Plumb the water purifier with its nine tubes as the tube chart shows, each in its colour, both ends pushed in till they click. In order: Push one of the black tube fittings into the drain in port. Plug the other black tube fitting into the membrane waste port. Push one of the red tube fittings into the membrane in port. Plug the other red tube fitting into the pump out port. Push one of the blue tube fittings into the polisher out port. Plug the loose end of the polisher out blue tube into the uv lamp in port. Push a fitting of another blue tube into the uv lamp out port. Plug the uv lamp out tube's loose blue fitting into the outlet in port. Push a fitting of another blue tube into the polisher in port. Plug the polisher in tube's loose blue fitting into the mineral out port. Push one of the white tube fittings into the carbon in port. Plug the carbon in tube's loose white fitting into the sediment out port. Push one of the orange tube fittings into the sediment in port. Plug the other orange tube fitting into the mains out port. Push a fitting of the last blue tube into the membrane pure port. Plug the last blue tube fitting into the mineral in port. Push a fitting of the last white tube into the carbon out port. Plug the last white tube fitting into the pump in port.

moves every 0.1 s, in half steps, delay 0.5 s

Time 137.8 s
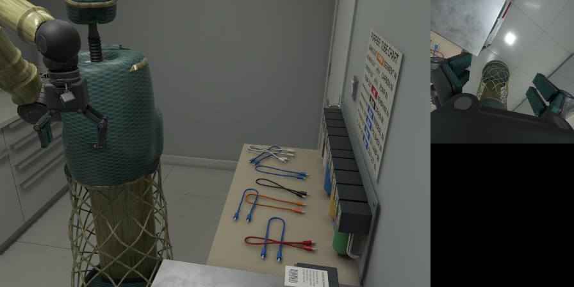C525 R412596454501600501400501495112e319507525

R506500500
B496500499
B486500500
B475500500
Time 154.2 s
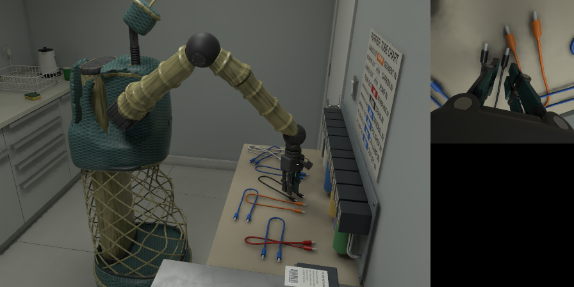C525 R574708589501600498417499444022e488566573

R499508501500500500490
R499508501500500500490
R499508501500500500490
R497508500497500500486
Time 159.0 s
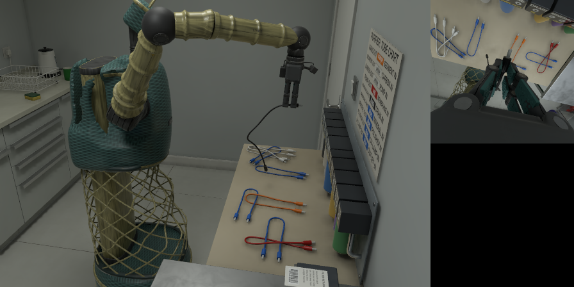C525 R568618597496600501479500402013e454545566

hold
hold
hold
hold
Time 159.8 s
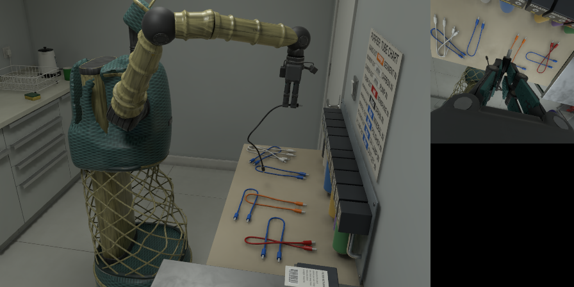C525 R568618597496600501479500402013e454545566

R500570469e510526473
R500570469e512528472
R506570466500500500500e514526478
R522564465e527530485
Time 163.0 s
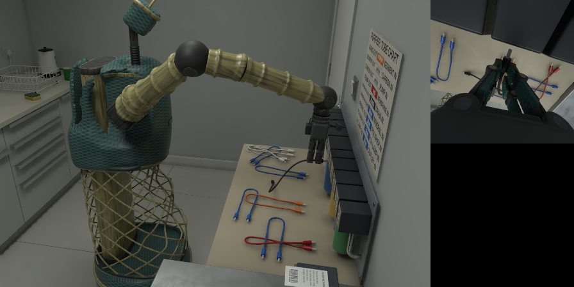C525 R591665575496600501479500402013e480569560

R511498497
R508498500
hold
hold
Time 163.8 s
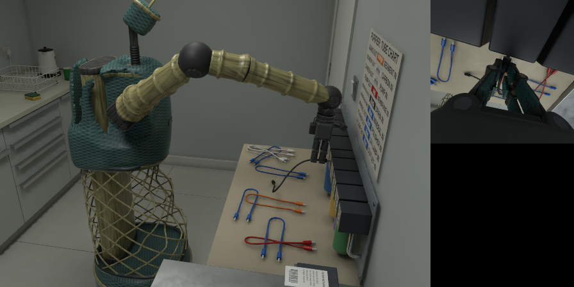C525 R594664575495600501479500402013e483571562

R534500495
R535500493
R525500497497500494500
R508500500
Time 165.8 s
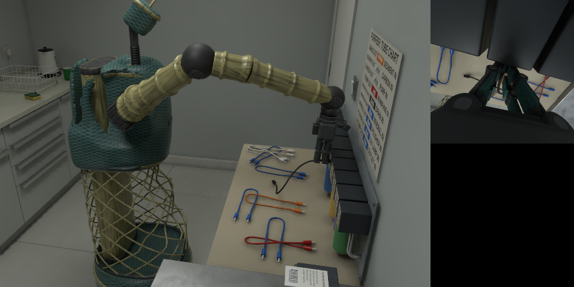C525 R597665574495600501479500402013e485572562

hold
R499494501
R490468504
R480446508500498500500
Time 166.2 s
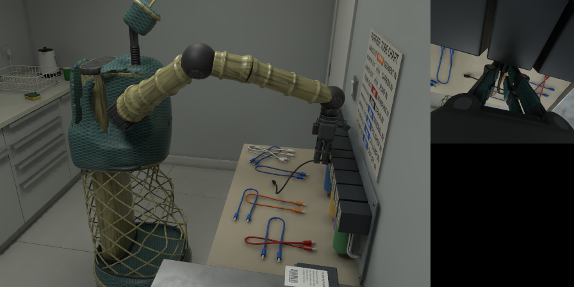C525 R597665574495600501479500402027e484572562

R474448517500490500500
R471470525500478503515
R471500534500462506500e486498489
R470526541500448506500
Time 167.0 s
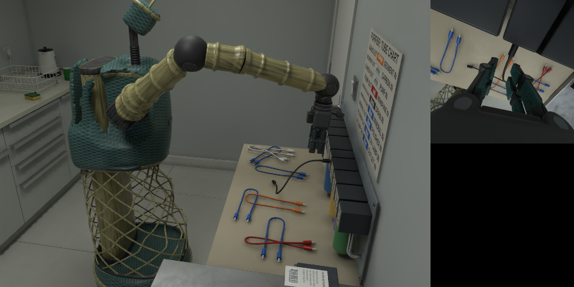C525 R590655579494600500496500400041e478566561

R467546546497444506500
R465544548499442504500
R465542550499442504500e507512496
R468544548496444504500e510512499
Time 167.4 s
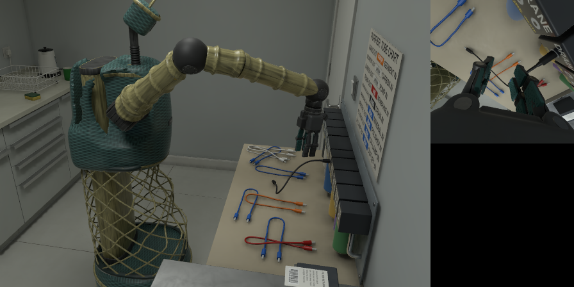C525 R584663588491599496534499406044e478567560

R468546545496444504500e511510503
R467544546496444504500e510506504
R465544548494444503500e511506506
R467546546496444501500e513506507
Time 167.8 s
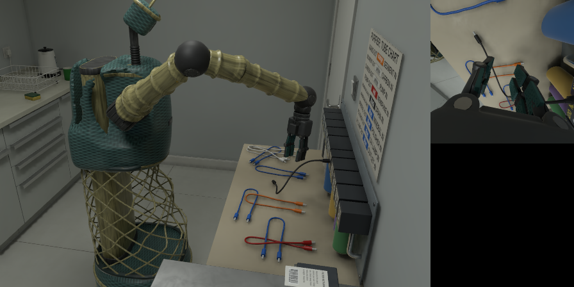C525 R575674600491599489575500433044e480570559

R471548542496446501500e514510506
R476550532496452501500
R484550515497472500500
R491546503500492500500
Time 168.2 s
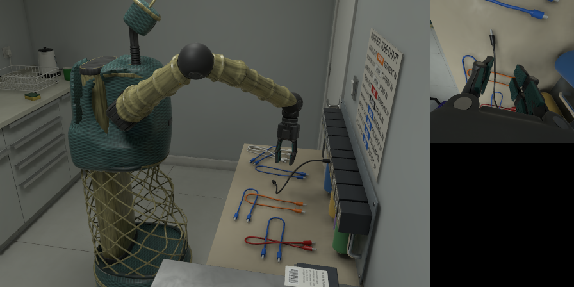C525 R569683608494598483594500466044e482571560

R497526500
R500508500
hold
hold
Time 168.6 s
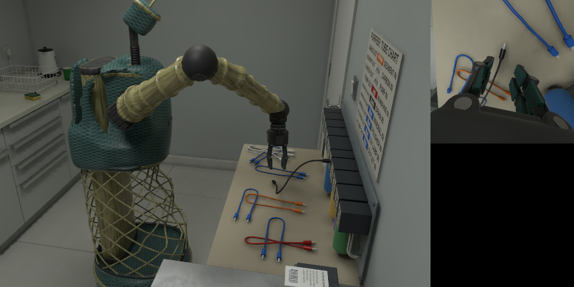C525 R563694616501597478600500503044e485573562

hold
hold
R499498499
hold
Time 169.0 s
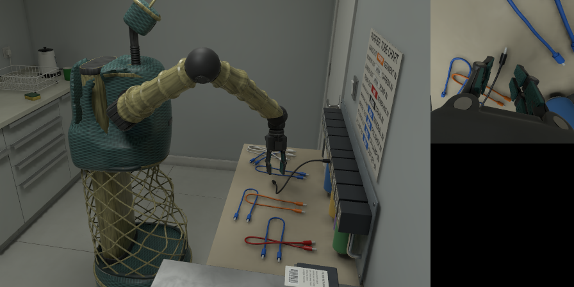C525 R563699616501598478600500504044e487575562

hold
R500502500500500500484
R500518494e507514496
R499536490497500500500e513520496
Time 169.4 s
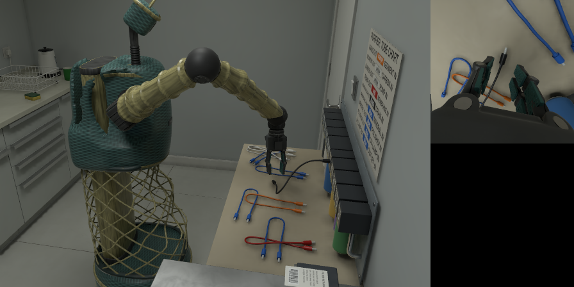C525 R563699616501598478600500504044e487575562

R497538489
R499532493
R499524496
R499522496
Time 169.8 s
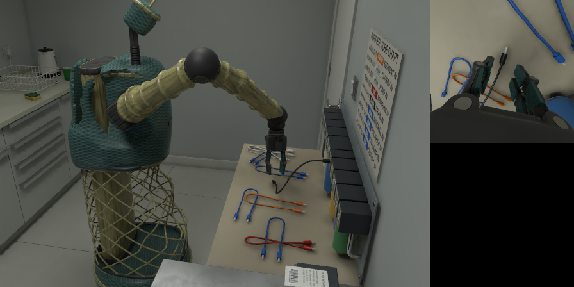C525 R563701616501598478600500504030e488576562

R500520494
R500518494
R499510499
hold
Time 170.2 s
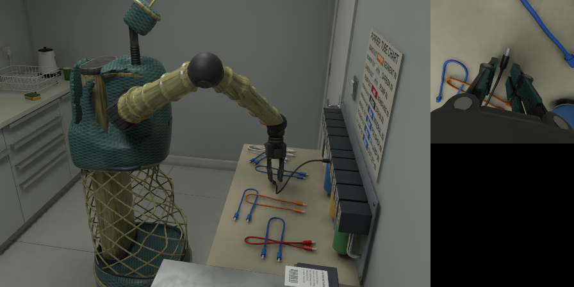C525 R562708614501597477600500504028e490580562

hold
R501500501500500500472
hold
hold
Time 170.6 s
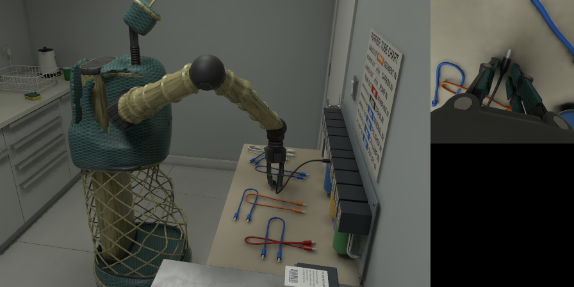C525 R562712613501597477600500504028e491581562

hold
hold
hold
hold
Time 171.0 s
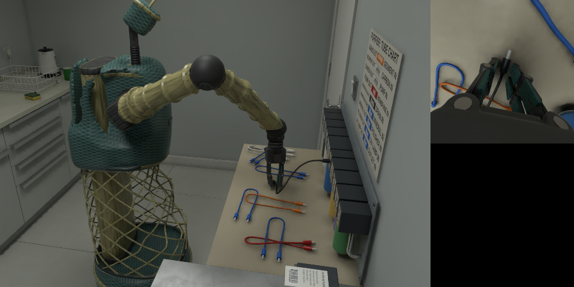C525 R562712613501597477600500504014e492581562

hold
R500476500e489492494
R501450499500504500500e477480491
R503432494503522500500e473474490
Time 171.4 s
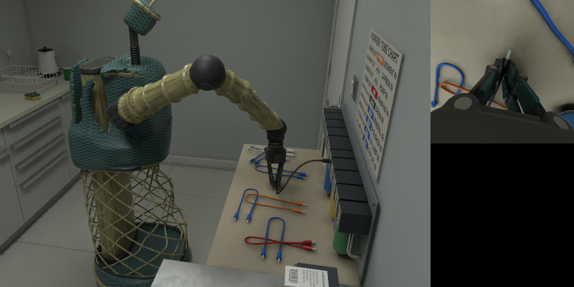C525 R562712613501597477600500504013e492581562

R509426492507542499500e470476487
R513424490509554497500e470476490
R511424489510556499500e470474493
R511420489509554497500e470474493
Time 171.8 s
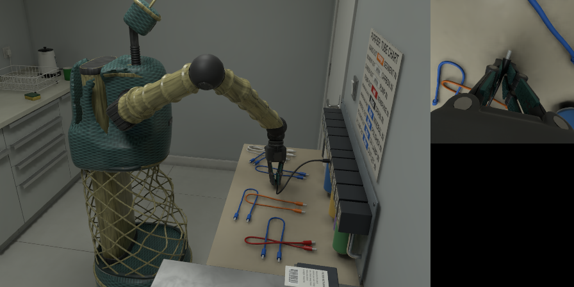C525 R563709613501597477600500504012e491581562

R511420489507554496500e469474494
R513422490507556496500e469472497
R513422490507556496500e469470500
R514422489506554494500e469470500
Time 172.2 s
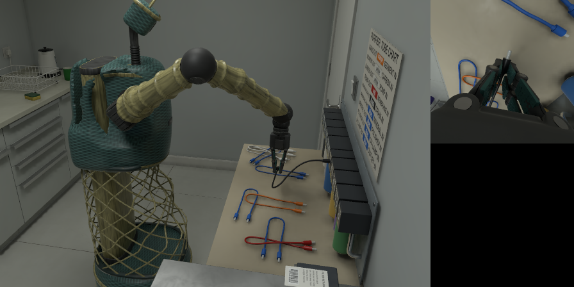C525 R564692611496598483596499472012e484575559

R514424486504554493500
R520430483506554492500
R529438481504554490500
R537452472503556492500e490482513
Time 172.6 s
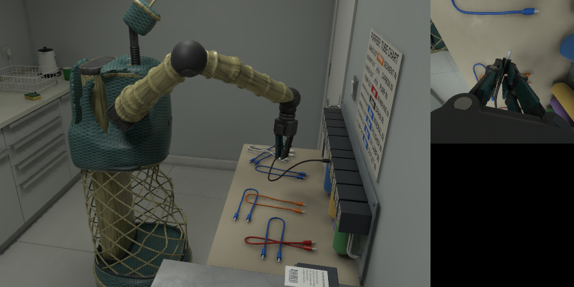C525 R567675608493599492576500434012e477569558

R546462467502556493500e500488514
R553476462500554492500e510490519
R556486460499552490500e515492521
R553504465499544490500
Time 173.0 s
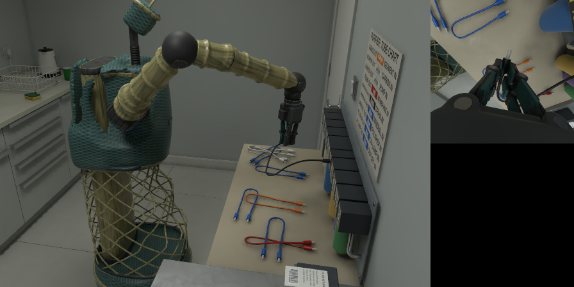C525 R572657604497600499537500407012e469560559

R547522471499534493500
R537540481499518496500
R528552489
R520552495e528526498
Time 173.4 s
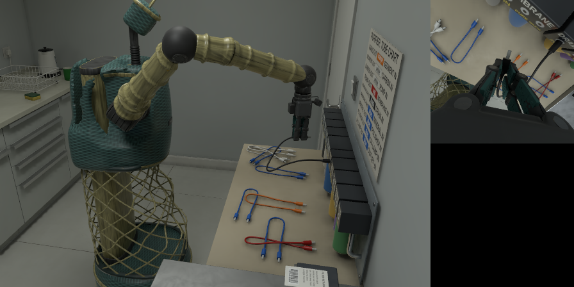C525 R582652597502600500501500400012e470559561

R514544497e521524496
R507526499
hold
hold
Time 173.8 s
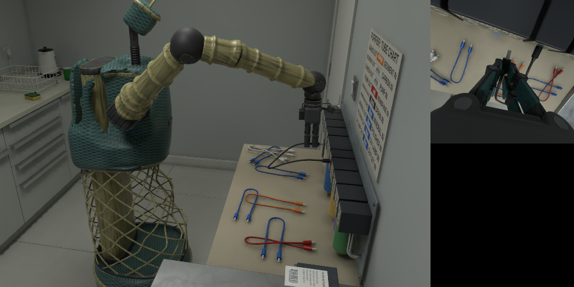C525 R591658591506600499480500402012e476560565

hold
hold
hold
R499500501
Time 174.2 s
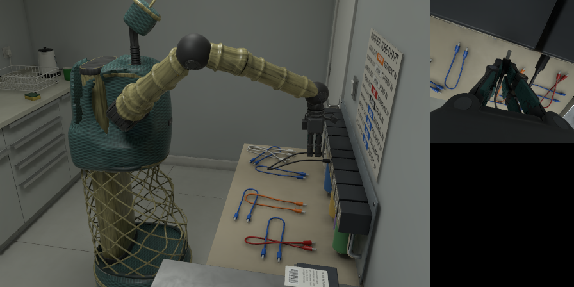C525 R594666590506600499481500402012e480565565

R503500500
R509498497
R511498497
R513498499
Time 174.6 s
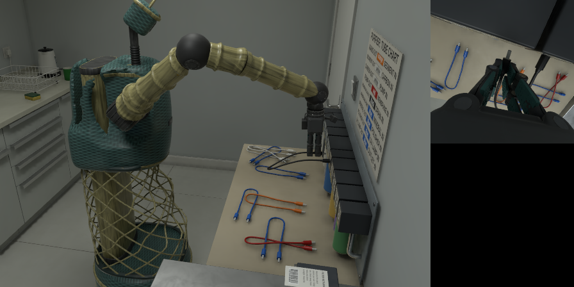C525 R594665590506600499481500402012e480565565

R511500500
R513500499
R517498497
R524500496
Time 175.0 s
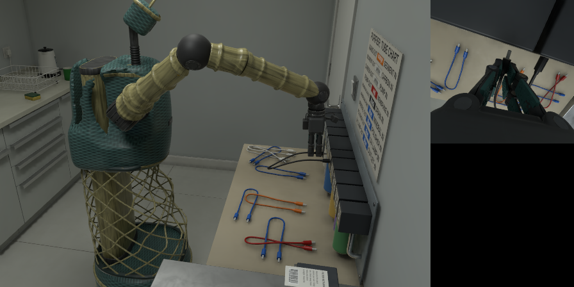C525 R595665590506600499481500402012e481565565

R526500495
R531500495
R533500493
hold
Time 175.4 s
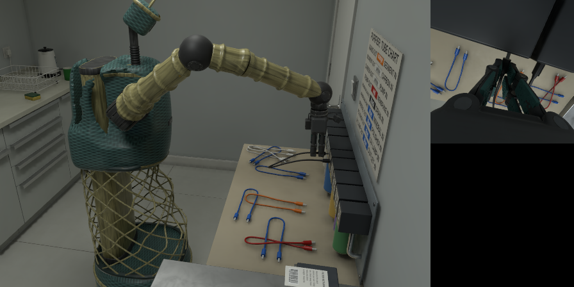C525 R598665589506600499481500402012e484567567

R517502495
R501502501e486492491
R494502503
R493500501500500497500
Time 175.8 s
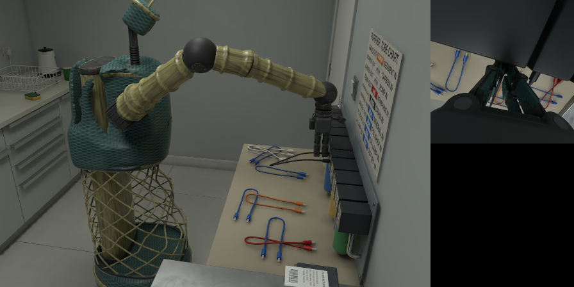C525 R600665589504600499480500402013e486569568

hold
hold
R499498501
hold
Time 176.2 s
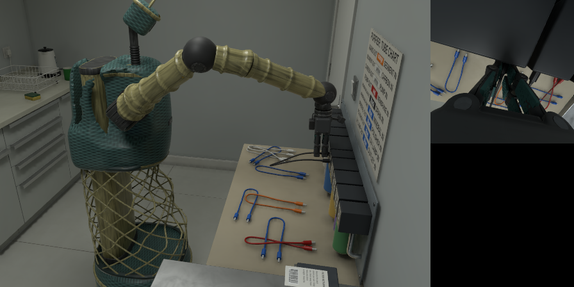C525 R600665589506600498480500402013e485568567

hold
hold
R499498501
hold
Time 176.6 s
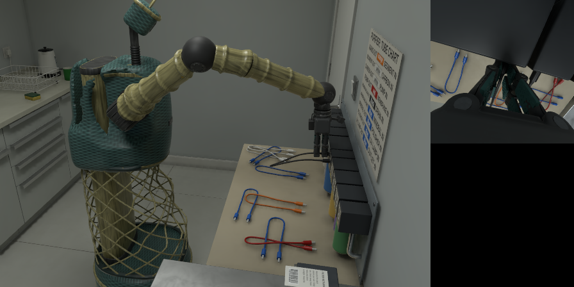C525 R600665589506600499480500402013e485568567

hold
hold
R499498501500500500516
hold
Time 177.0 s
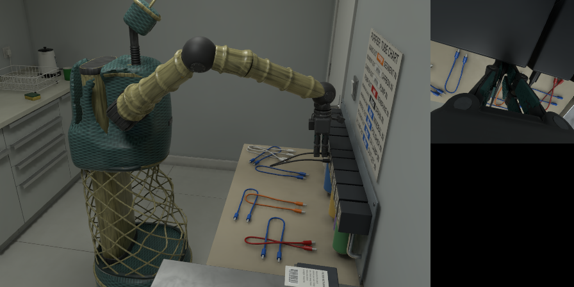C525 R600665589506600499480500402013e485568567

hold
R500500500
R497494500
R490472501
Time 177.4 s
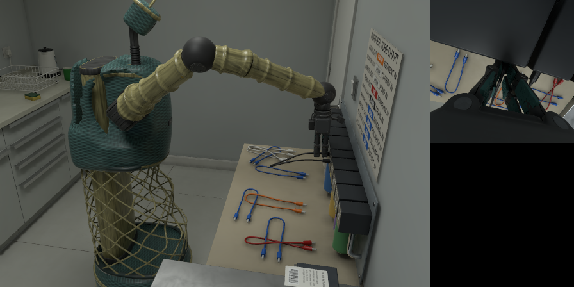C525 R600665589506600499480500402014e485568567

R480446497500500500515
R469434477
R461440451e451482467
R458464426500498503500e450498454
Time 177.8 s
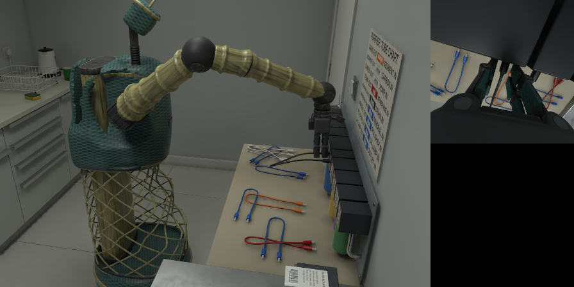C525 R600665589506600499480500402029e484567567

R459488412501498504500e454508450
R459498409501498504500e455510451
R457496408500498503500e455512451
R456494409499498501500e455514454
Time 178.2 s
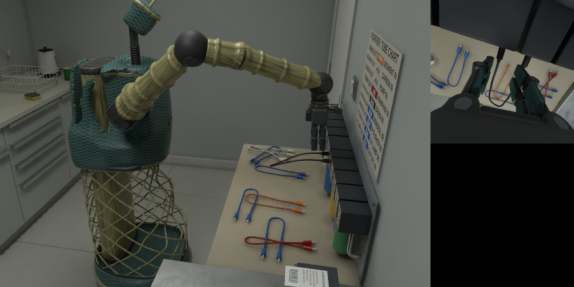C525 R595654585507600499480500402044e479563566

R457496408500498503500e455514457
R457498408500496503500e459516458
R460500410500496503500e461518460
R460514410499498504500e468524464
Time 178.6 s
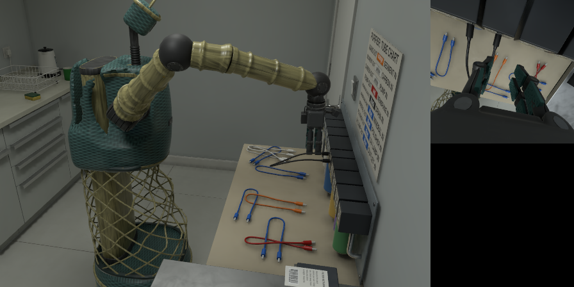C525 R585651563504600500482500402044e465564552

R467528412499498504500e475528466
R477550422e486534469
R485568436500496503500e500536475
R496584453e514540480
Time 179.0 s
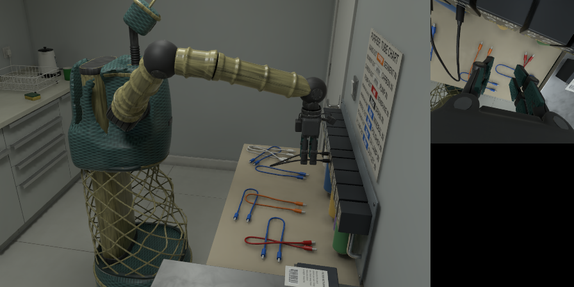C525 R576650545503600500484501401044e457567545

R505592468499498501500e524540485
R509598477497498503500e531544489
R510598482499498501500
R512598483499498501500
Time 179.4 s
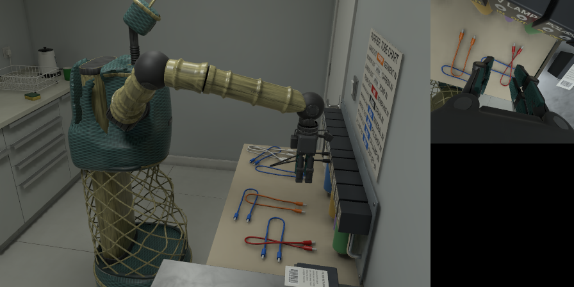C525 R569661525501600501487501401044e452576535

R509590486499498501500
R504574493500498500500
R501550499e510526493
R499524501
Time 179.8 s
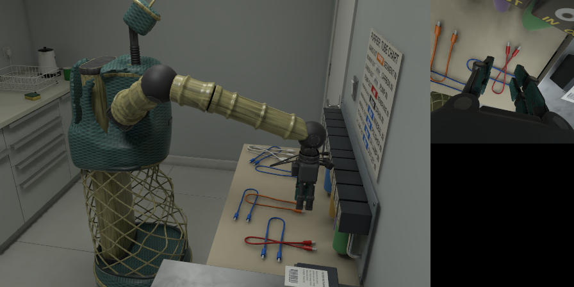C525 R571680519499600500488500401044e457583533

hold
hold
hold
hold
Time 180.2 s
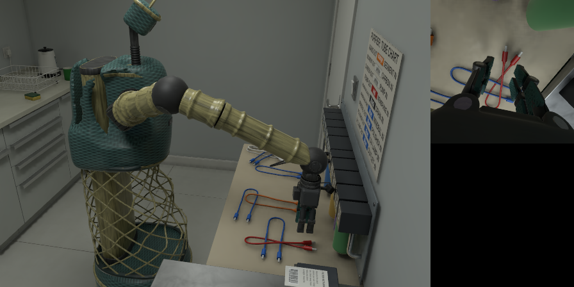C525 R572699516498600500489500401044e464593532

hold
hold
hold
R498506507487492501484
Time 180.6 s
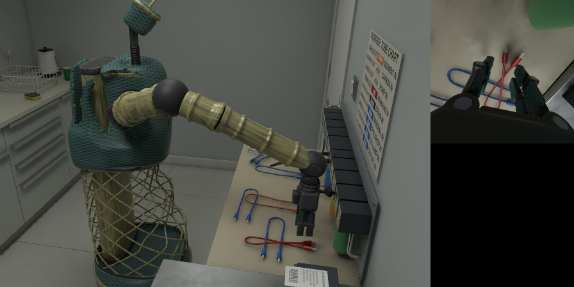C525 R572700517498600500489500401044e464593532

R498514510475484503500
R500516511469482502500
R498514510467484501500
R498516507469484500500e526470536
